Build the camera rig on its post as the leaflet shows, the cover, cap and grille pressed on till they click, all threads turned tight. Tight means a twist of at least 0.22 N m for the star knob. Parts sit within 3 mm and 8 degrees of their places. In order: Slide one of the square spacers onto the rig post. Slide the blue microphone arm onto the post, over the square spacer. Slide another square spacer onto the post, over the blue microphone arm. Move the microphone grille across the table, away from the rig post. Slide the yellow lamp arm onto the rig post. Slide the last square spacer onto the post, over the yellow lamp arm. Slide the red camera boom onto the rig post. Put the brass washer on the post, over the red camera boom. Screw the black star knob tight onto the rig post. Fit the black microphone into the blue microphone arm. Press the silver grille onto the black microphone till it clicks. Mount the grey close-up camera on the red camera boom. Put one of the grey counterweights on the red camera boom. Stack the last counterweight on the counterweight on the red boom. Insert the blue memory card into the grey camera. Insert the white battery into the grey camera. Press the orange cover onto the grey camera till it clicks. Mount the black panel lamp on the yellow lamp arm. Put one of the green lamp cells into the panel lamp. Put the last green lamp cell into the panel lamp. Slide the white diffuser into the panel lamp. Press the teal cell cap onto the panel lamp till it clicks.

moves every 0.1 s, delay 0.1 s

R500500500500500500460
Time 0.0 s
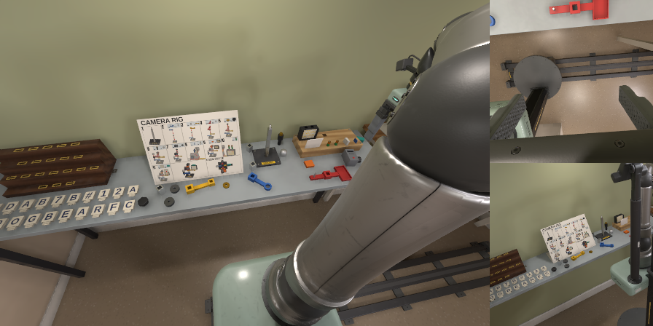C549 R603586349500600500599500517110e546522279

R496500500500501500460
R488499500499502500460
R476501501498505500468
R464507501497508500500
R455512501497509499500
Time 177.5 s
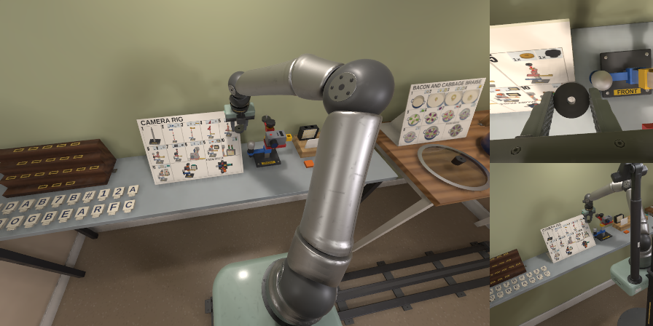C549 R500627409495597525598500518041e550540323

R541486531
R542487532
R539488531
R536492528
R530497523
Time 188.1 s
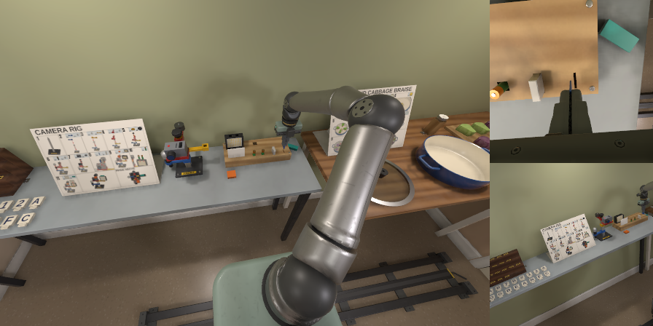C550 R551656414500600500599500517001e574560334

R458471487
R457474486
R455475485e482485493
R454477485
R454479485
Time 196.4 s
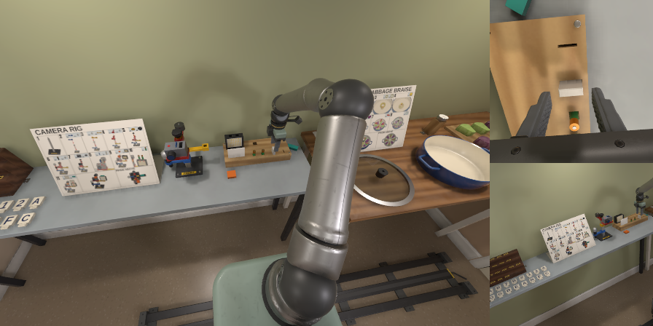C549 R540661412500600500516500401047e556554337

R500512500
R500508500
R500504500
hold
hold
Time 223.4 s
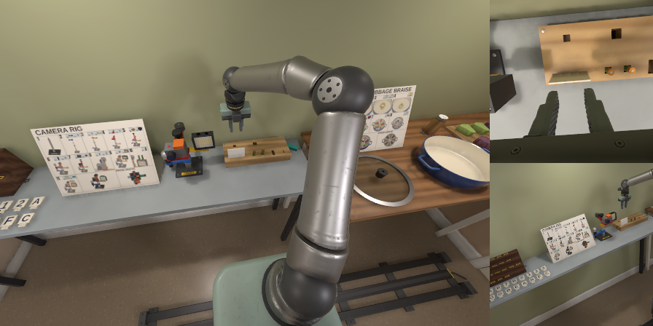C549 R497630406498599511599500516030e549546330

R535539503496500499500e518517512
R527542503496500499500
R520543502496500499500
R513536501497500499500
R505525499497500499500
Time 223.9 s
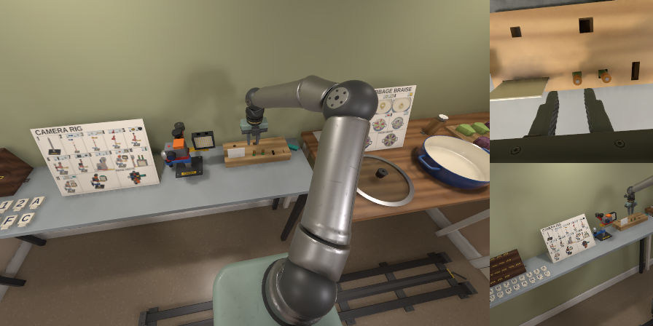C550 R514652408499600502599500517030e558556337

R501513499
hold
R500500500
hold
R500501501
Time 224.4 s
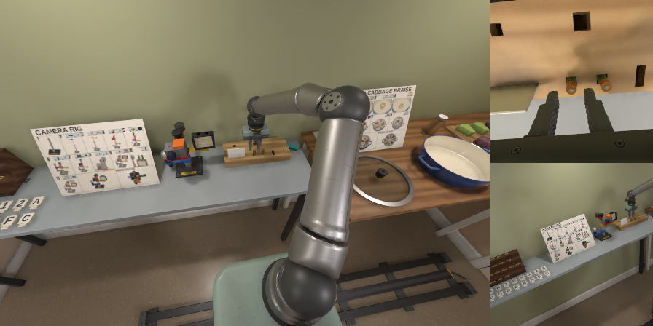C549 R515659408500600500599500517030e558559340

R500507501
R500514501
R500515500
R500511500e503507504
R500506500
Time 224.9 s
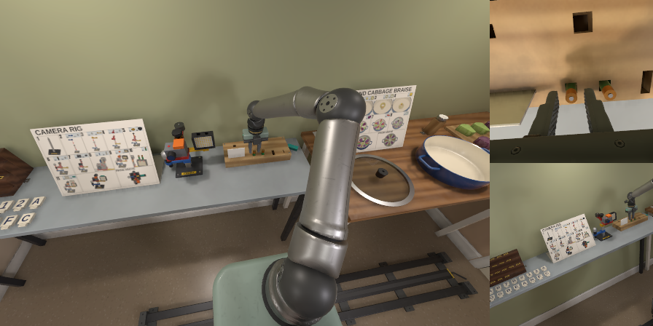C549 R515665408500600500599500517030e558561342

hold
hold
R500500500500500500470
R500500500
hold
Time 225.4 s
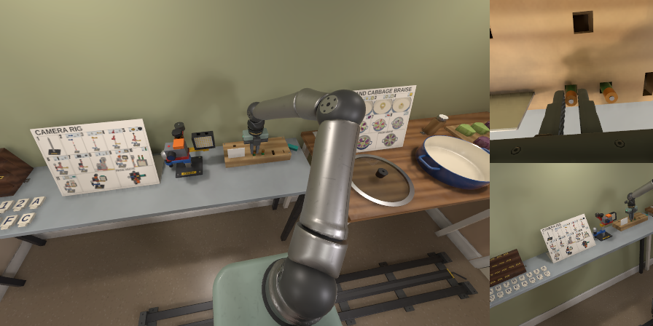C549 R515666408500600500599500517013e559563342

hold
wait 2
R500492500
R500483500
R499473500
R498467500
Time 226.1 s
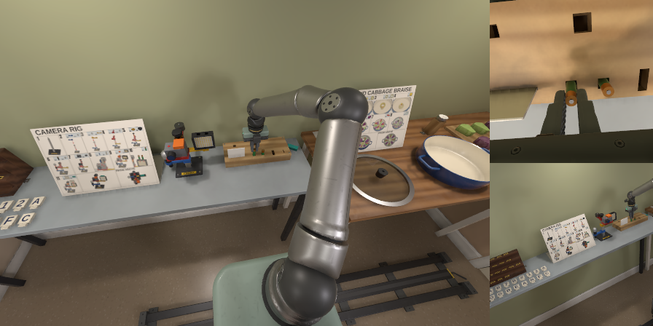C549 R515661408500600500599500517012e559561341

R492459499
R484454498e493485489
R475456497
R469460497
R462464496
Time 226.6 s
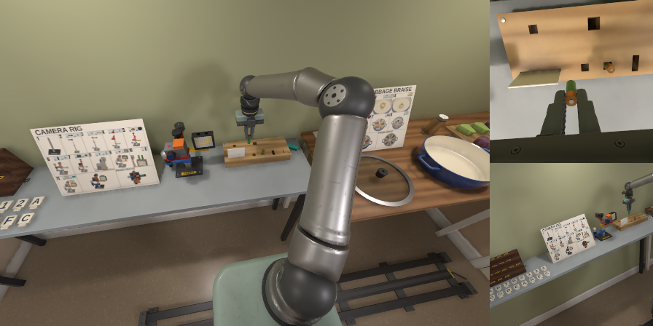C549 R507637407500600500599500516012e555552335

R459467495
R457471496
R455475495e475502505
R453478495e474505507
R453480495
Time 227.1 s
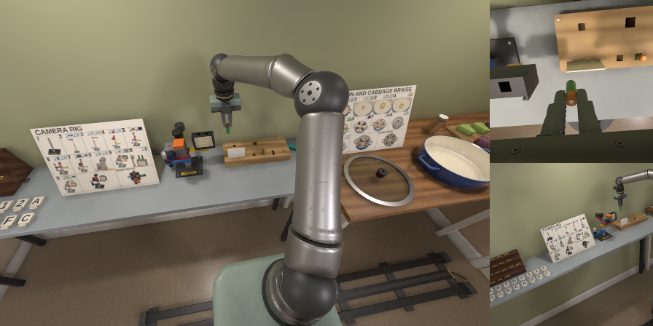C549 R483621405500600500599500516012e541550335

R450483495
R451488495
R457495495
R465501496
R479508498
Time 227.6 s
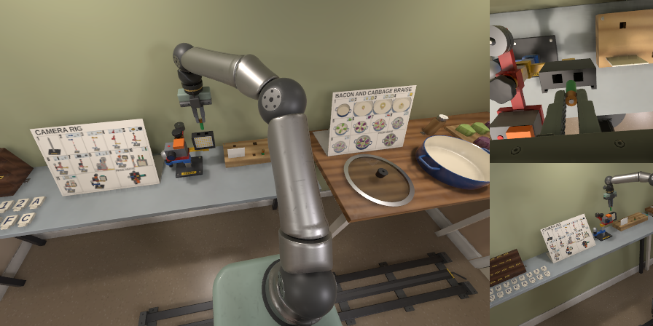C549 R458614402500600500599500517012e523554338

R492512500
R499508500
hold
hold
hold
hold
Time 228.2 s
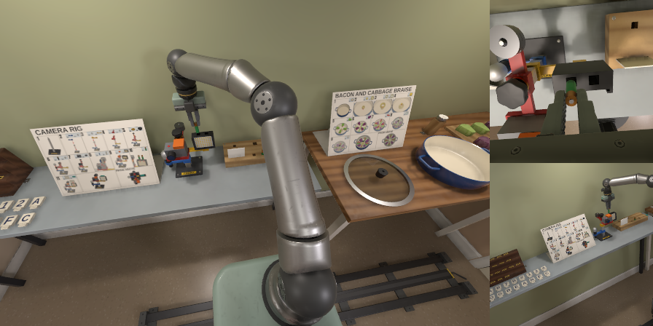C549 R454618401500600500599500517012e519557339

R500502500
R500505500
R500506500499500499500
R500505500
R500505500e503503503
R500506499
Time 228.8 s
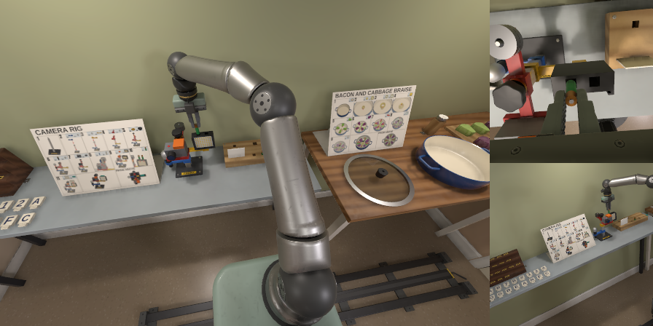C550 R454620401501600499599499517012e519558340

R500506500
R500505500
R501505500
R500506500
R500506500
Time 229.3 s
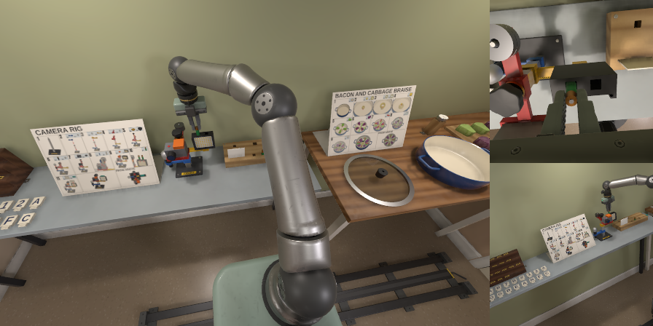C549 R454623401501600499599499517012e520559341

R500505500
R500505500
R500506500
R500506500
R500505500
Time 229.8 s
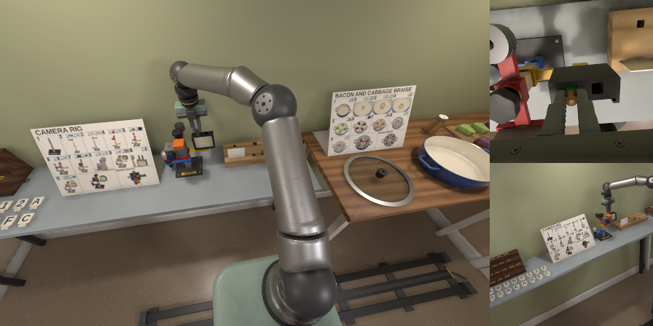C549 R454626401501600499599499517012e520559341

R500505500
R500505500
R500505500
R500505500
hold
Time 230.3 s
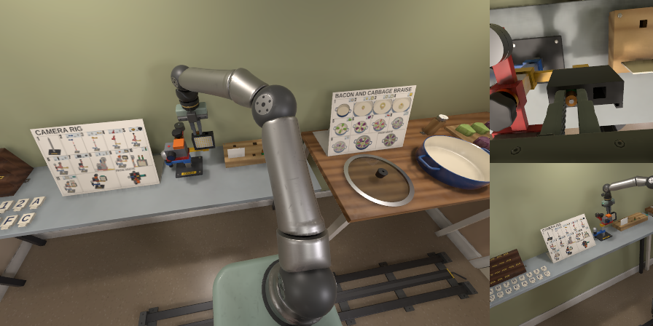C549 R454629401501600499599499517012e520560342

hold
R500501500500500500510
R500501500500500500509
hold
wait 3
R500499500
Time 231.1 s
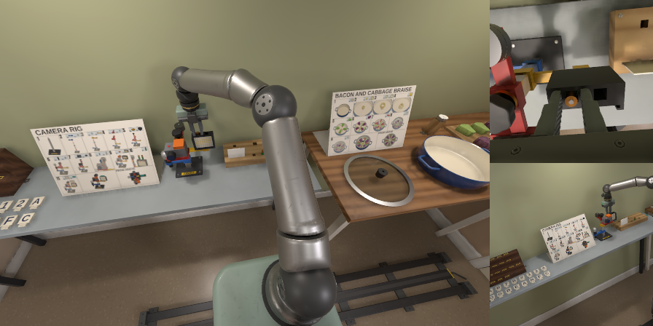C549 R454630401501600499599499517021e520560342

R500491500
R501482500
R504481501
R510486501500500500509
R522494503
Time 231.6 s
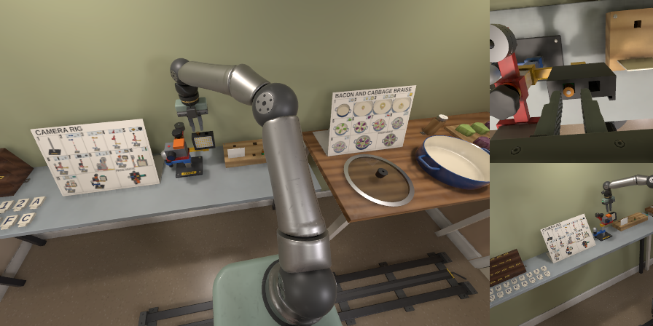C549 R455623401501600499599499517021e520558341

R534501504e527491497
R544508506e532492497
R549513506e534492495
R550515505e534493494
R550517506e532495494
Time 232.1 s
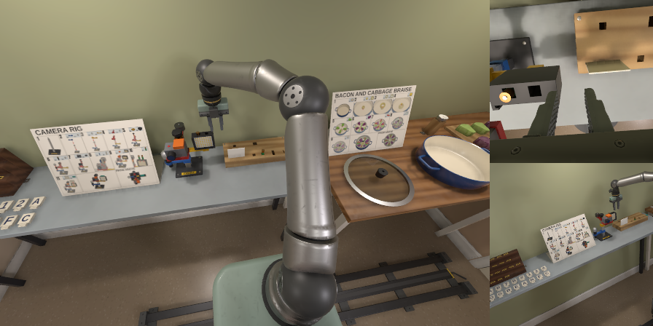C549 R477627404501600499599499517030e535553339

R549519506500500500500e530497495
R548521506e529499495
R547523506e527502496
R547525506500500500500e526504497
R545526505e525505498
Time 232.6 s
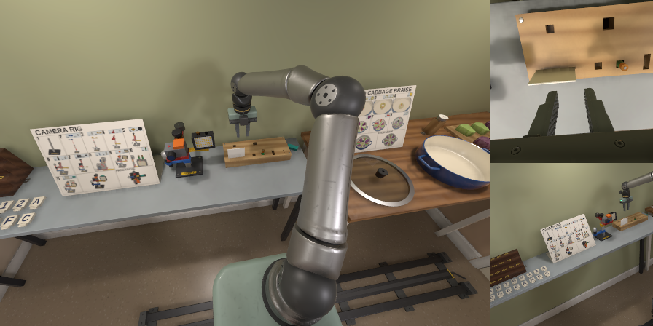C550 R504638407500600499599500517030e551552336

R543528505e523508500
R539532505500500500500
R533534504
R521529502
R510522501
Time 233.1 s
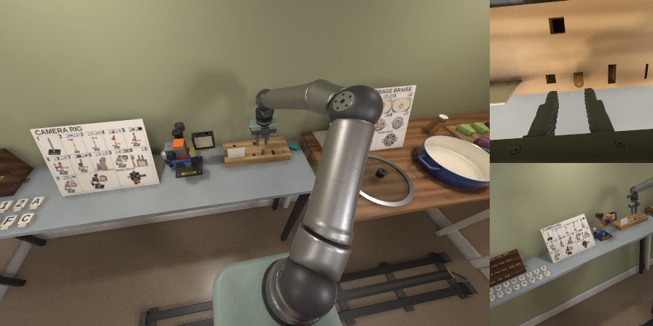C549 R525655410500600499599500517030e563558337

R503512500
R501504500
hold
hold
R500507501
R500514501
